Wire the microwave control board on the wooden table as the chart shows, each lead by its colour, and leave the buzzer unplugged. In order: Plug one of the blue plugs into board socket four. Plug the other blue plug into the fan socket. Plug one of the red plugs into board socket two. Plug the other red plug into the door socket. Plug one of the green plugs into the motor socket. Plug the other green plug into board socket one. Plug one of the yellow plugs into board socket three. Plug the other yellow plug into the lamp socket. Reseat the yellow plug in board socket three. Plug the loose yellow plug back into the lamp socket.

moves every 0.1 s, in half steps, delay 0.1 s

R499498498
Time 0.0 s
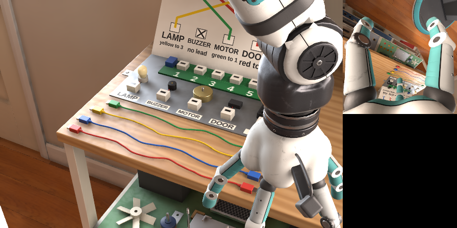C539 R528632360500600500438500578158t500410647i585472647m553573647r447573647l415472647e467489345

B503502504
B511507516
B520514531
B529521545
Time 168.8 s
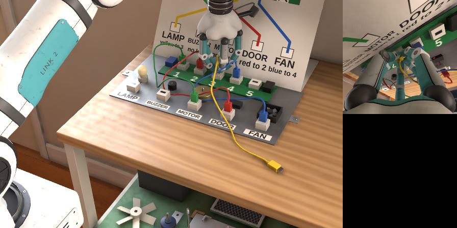C539 R522681523499600499456499410016t500486647i518494648m509515647r491515647l482493649e465585446

Rt500490499i500501499m504505500r495505500l500502498
Rt500489499i498502499m503503500l502504498
Rt500487500
Rt500492501m501501500r499501500
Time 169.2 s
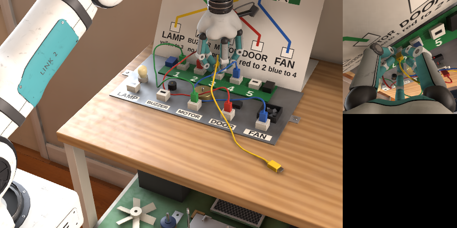C539 R522681523499600499456499410033t500473646i518494647m513519647r487520647l481493647e465585446

hold
Rt500499500m501501499
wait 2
R501480497
R501460497502500499500
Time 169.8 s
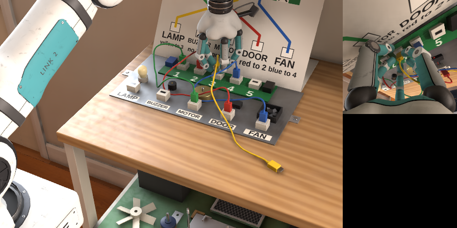C539 R522680523499600499456499410038t500467647i517494647m514520646r486520647l482494647e465585446

R496452493515500490500
R494456488529500483500
R486462469529496483500
R475480441515490490500
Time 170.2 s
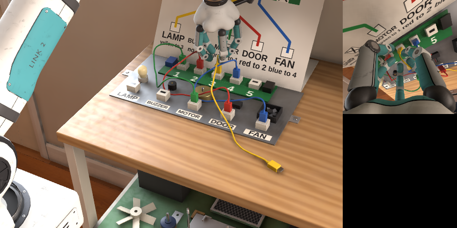C539 R521671522507599513457515411039t500467647i517494647m514520646r486520647l482494647e461573439

R466486421502480495500
R468476411495466494500
R481468418494452492500
R501472436492440493500
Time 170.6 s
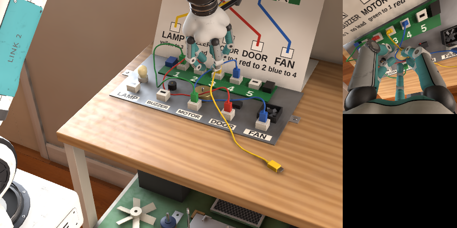C539 R515666505510598517477519405039t500467647i517494647m514520646r486520647l482494647e453558425

R515480450489428492500
R520482452485418492500
R521482449481414494500
R522488451480412497500
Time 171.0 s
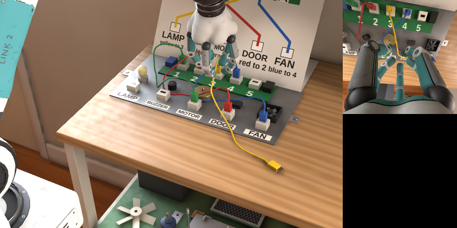C539 R518662493507599513534510406039t500467647i517494647m514520646r486520647l482494647e451553418

R519496454482410500500
R518500455485410501500
R518498455489412501500
R518498455489412501500
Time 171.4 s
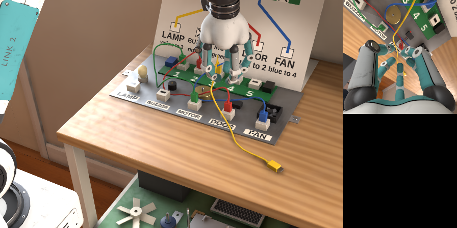C539 R522661483502600504586500448039t500467647i517494647m514520646r486520647l482494647e454554417

R517498458492410502500
R515498459496410500500
R515498459498412501500
R515498459498412501500
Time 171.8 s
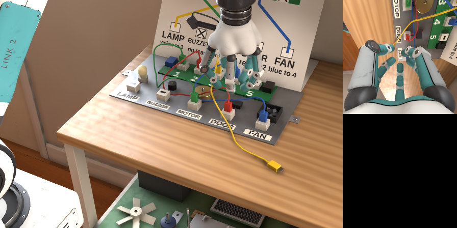C539 R526661474500600500599500514039t500467647i517494647m514520646r486520647l482494647e456554415

R515500459500410500500
R515500459500410500500
R515500459500410500500
R517500458499410498500
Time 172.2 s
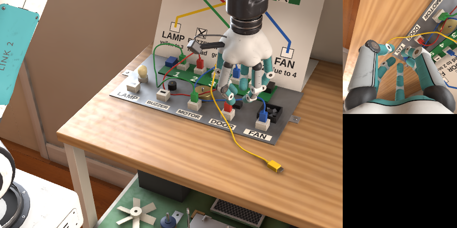C539 R530661465500600500568500574039t500467647i517494647m514520646r486520647l482494647e456553411

R514502457499412498500
R516504456500412500500
R516508456500410500500
R517514453500410500500
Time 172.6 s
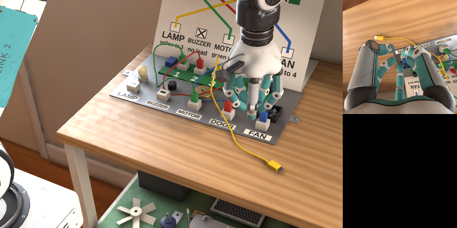C539 R534662455500600501506499600039t500467647i517494647m514520646r486520647l482494647e457552408

R516522456500410500500
R515532459500412500500
R512540467499420498500
R507542478499434498500
